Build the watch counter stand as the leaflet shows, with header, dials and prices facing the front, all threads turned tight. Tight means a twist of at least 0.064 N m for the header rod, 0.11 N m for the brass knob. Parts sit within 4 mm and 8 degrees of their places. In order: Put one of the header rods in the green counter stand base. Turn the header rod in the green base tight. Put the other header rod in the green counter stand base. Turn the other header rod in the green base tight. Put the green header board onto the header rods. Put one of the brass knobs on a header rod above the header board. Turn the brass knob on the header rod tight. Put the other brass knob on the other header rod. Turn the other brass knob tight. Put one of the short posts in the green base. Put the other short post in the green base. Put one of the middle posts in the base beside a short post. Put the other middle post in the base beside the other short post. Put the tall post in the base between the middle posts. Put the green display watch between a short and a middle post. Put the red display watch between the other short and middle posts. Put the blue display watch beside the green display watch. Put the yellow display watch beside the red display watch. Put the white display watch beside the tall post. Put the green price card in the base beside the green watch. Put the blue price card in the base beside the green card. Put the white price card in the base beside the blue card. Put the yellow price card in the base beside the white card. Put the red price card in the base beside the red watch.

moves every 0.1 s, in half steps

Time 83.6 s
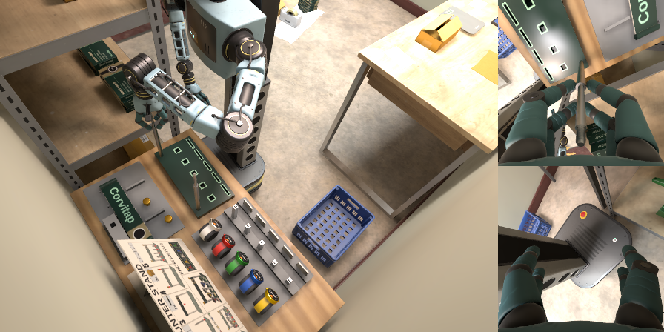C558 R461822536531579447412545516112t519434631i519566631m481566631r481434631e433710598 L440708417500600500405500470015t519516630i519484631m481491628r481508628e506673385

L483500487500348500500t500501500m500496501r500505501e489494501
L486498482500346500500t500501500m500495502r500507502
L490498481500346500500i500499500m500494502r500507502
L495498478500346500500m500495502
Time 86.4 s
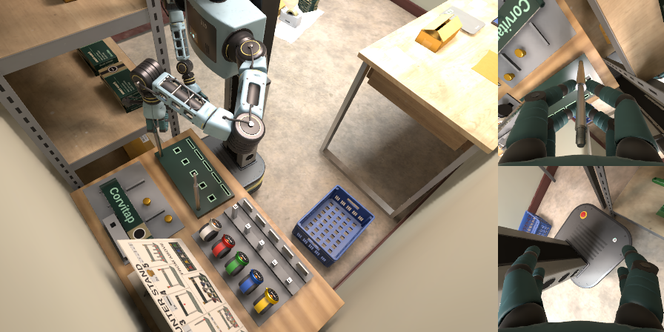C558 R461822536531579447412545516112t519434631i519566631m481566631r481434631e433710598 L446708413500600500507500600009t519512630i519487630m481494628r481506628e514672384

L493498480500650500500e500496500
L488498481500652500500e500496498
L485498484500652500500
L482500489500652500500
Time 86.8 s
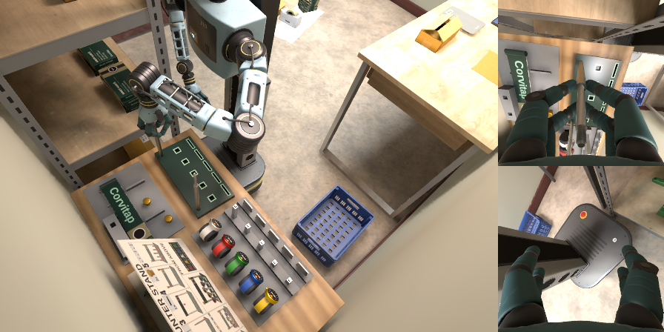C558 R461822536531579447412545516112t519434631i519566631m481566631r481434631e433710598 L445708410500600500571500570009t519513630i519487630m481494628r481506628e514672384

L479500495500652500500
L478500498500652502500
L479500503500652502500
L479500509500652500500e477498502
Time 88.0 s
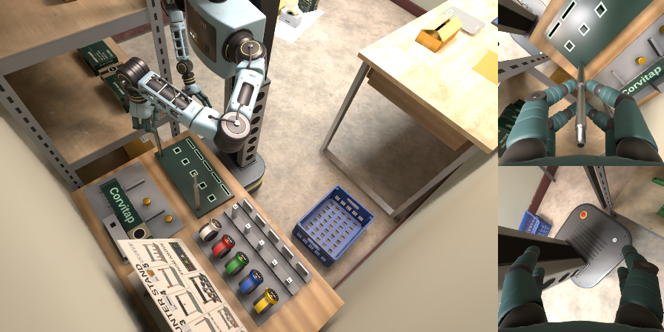C558 R461822536531579447412545516112t519434631i519566631m481566631r481434631e433710598 L437708414500600500474500403009t519513630i519487630m481494628r481505628e505673385

L515500520500652502500
L520500519500650500500
L521500514500650500500
L524500510500648500500
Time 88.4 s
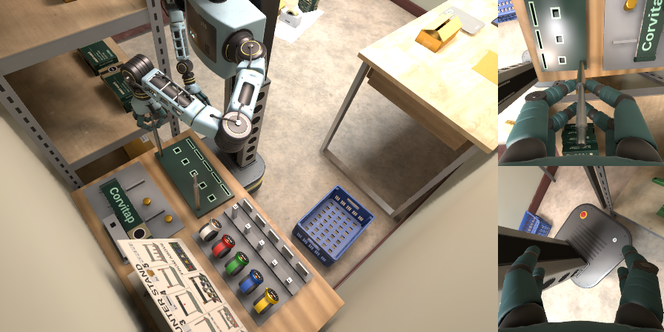C558 R461822536531579447412545516112t519434631i519566631m481566631r481434631e433710598 L439708417500600500416500445009t519513630i519487630m481494628r481505628e506673385

L523500506500632500500
L520500503500610500500e515492498
L514500501500574500500e511494499
hold
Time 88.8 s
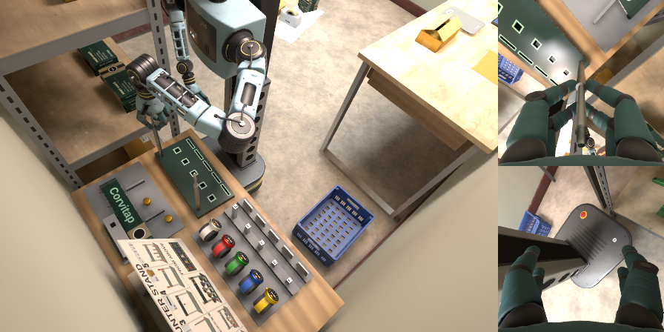C558 R461822536531579447412545516112t519434631i519566631m481566631r481434631e433710598 L442708418500600500401500513009t519513630i519487630m481494628r481505628e508672384

hold
hold
hold
hold
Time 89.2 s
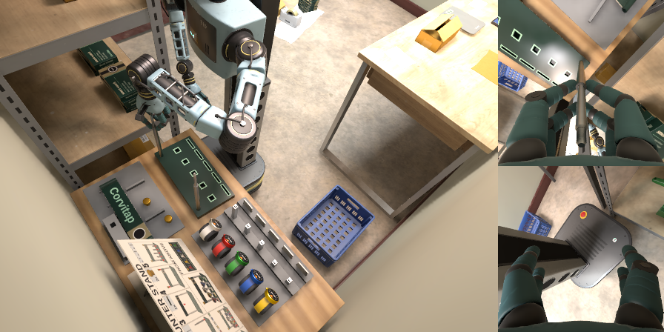C558 R461822536531579447412545516112t519434631i519566631m481566631r481434631e433710598 L442708418500600500403500524009t519513630i519487630m481494628r481505628e508672384

L496498501500472500500t500495498i500507497m500504498r500496498
L491498502500440500500t499500500i500501500m500499500r500499500
L485498500500402500500t500502500i500498500m500498500r500502500
L482500498500374500500t500504500i500497500m500496500r500504500
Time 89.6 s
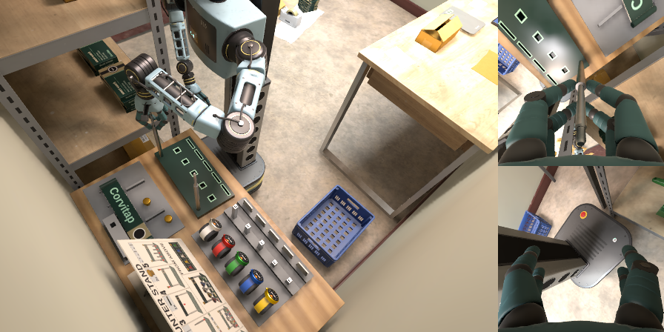C558 R461822536531579447412545516112t519434631i519566631m481566631r481434631e433710598 L441708418500600500400500490013t519514630i519485631m481491628r481507628e507672384

L479500493500358500500
L480500489500350500500t500501500i500498500m500498500e485496502
L483498485500346500500t500501500m500496501r500506501
L488498481500346500500i500498500m500495502r500507502
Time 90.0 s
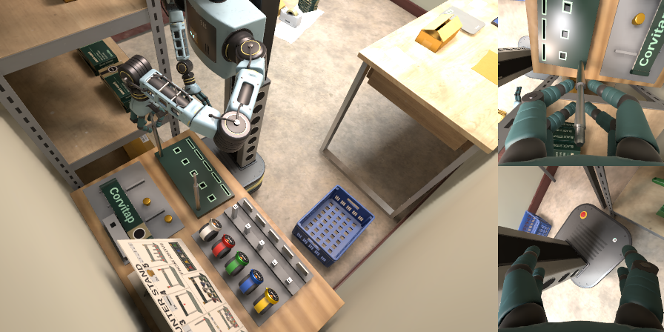C558 R461822536531579447412545516112t519434631i519566631m481566631r481434631e433710598 L437708416500600500439500421018t519517630i519483631m481488628r481512629e505672385

L493498480500346500500t500502500m500494502r500507502
L498500477500346500500t500501501m500495502r500505502
L502500476500346500500
L508500477500346500500e517496496
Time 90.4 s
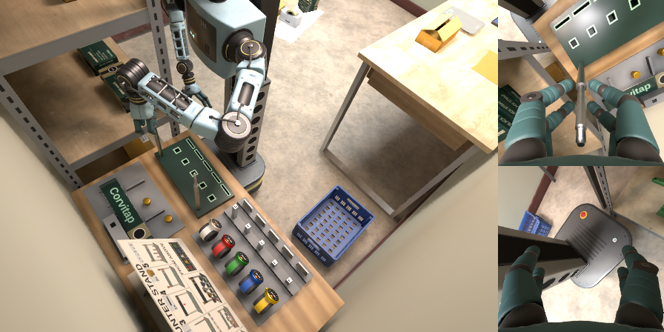C558 R461822536531579447412545516112t519434631i519566631m481566631r481434631e433710598 L437708412500600501520501402020t519518631i519482631m481483630r481517631e505673385

L514498479500346500500r500501500
L517498482500346500500r500501500
L520498486500348500500
L521500489500348500500
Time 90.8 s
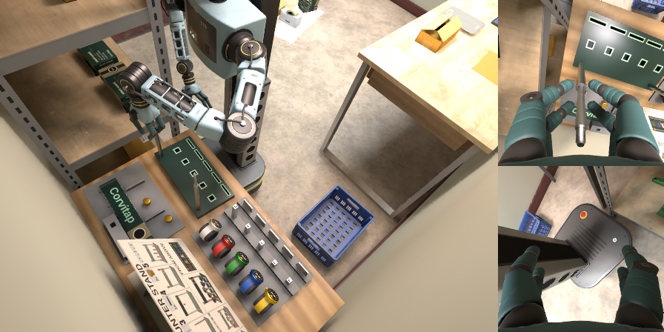C558 R461822536531579447412545516112t519434631i519566631m481566631r481434631e433710598 L439708409500600500586500449020t519518631i519482631m481482631r481518631e508672384

L524500494500346500500
L525500498500346500500e523496498
L526500504500346500500e523494498
L525500508500346498500e521494497
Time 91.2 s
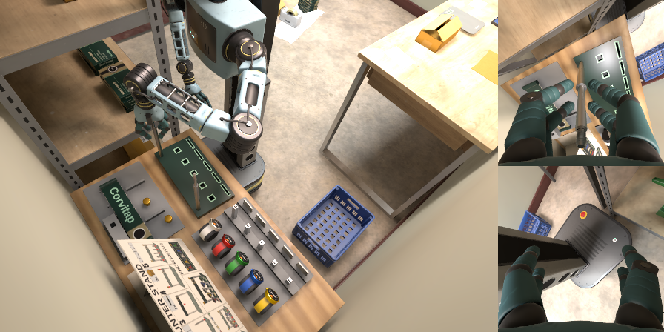C558 R461822536531579447412545516112t519434631i519566631m481566631r481434631e433710598 L443708409500600500595500531020t519518631i519482631m481482631r481518631e512672384

L523498514500346500500
L520498518500346500500
L515498520500346500500
L511498523500346500500
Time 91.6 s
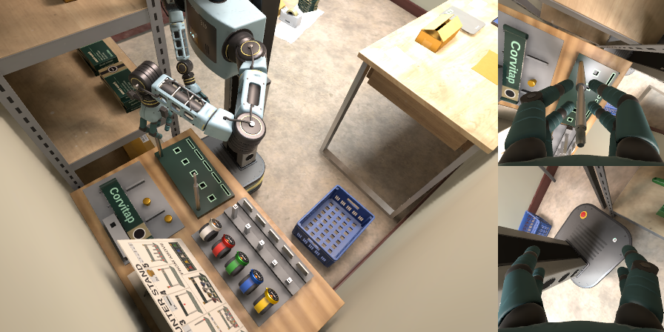C558 R461822536531579447412545516112t519434631i519566631m481566631r481434631e433710598 L445708411500600500539500592020t519518631i519482631m481482631r481518631e514672384

L506500524502346500500
L502500525500350500500t500495500i500504500m500504500r500495500e492498500
L498500522500366500500e487496501
L496498517500392500500t500495500i500504500m500504500r500495500e490494499
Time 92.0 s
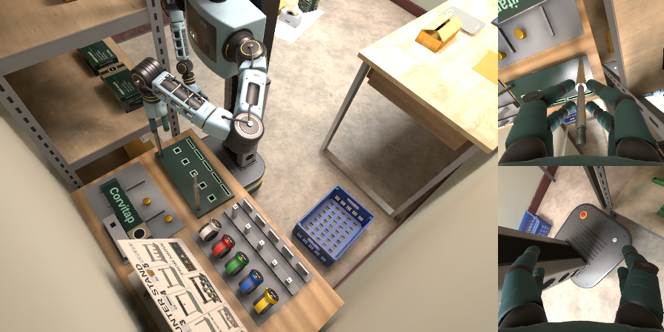C558 R461822536531579447412545516112t519434631i519566631m481566631r481434631e433710598 L446708414500600500469500595014t519515631i519484631m481485631r481515631e513672384

L500498508500454500500t500499500i500500501m500500501r500499500
L502498499500516500500t500496498i500505498m500504498r500495498
L507500489500578500500t500492496i500511495m500510495r500490495
L506500483500616500500t500490496i500515494m500514494r500486494
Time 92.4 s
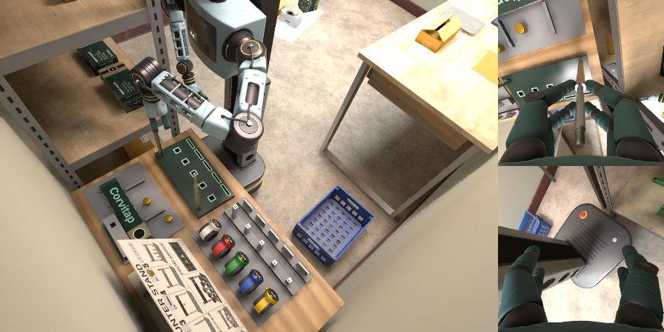C558 R461822536531579447412545516112t519434631i519566631m481566631r481434631e433710598 L446708415500600500470500595010t519512630i519486630m481492628r481508628e513672384

L503498478500636500500t500491496i500514494
L500498477500644500500t500490496i500515494m500508497
L495498478500648500500i500514494r500493497
L491498479500648500500
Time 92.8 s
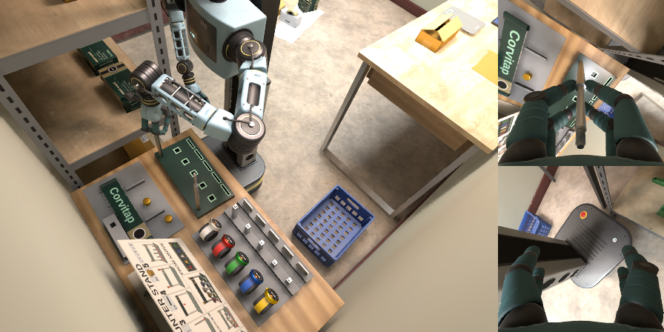C558 R461822536531579447412545516112t519434631i519566631m481566631r481434631e433710598 L445708411500600500546500589009t519512630i519487630m481494628r481506628e514672384

L486498482500648502500e494496500
L483498485500648502500e492494500
L480498491500650502500
L479498495500650500500
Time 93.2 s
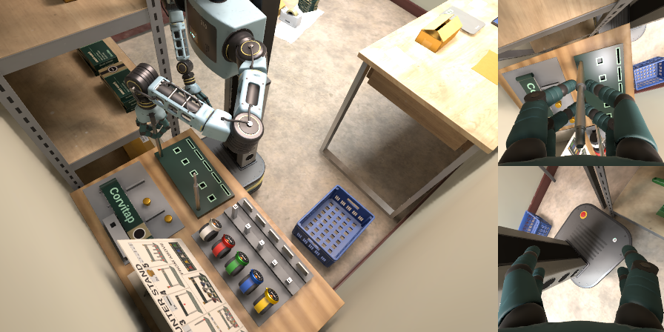C558 R461822536531579447412545516112t519434631i519566631m481566631r481434631e433710598 L443708409500600500596500527009t519512630i519487630m481494628r481506628e513672384

L477498500500650500500
L476498504500648500500
L479498509500648500500
L480498514500648500500e477496502
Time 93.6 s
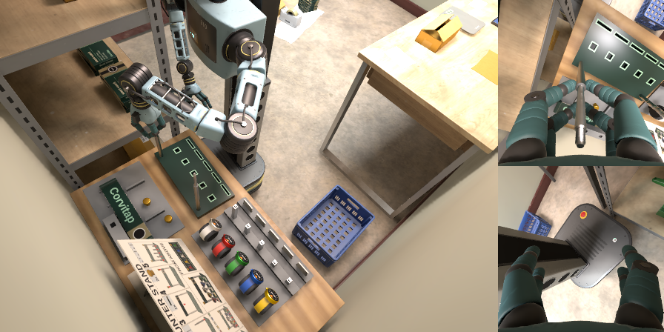C558 R461822536531579447412545516112t519434631i519566631m481566631r481434631e433710598 L439708409500600500590500457009t519512630i519487630m481494628r481506628e509673384

L483498518500648500500
L486498521500648502500
L492498525500648502500
L496498526500646502500
